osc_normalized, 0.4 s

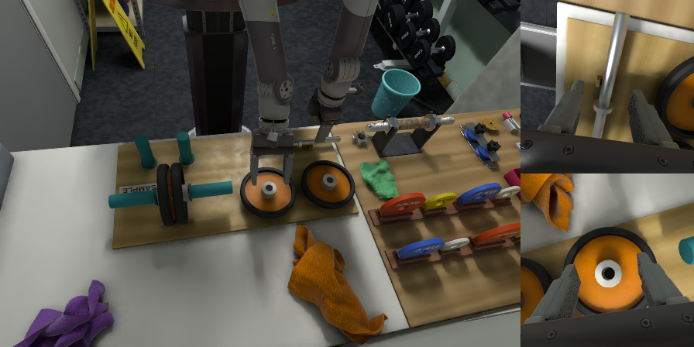R 576 46 103, 53 -6 -85, -11 -99 0, 70. L 423 222 85, -1 0 -100, 100 0 -1, 55. Base. Camera 948 -121 744, -51 19 -84, 20 98 10

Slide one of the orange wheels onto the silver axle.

[0.000, 0.000, 0.000, 0.000, 0.000, 0.000, -0.49, -0.001, 0.012, 0.002, 0.000, 0.000, 0.000, -0.17, 0.000, 0.000, 0.000]
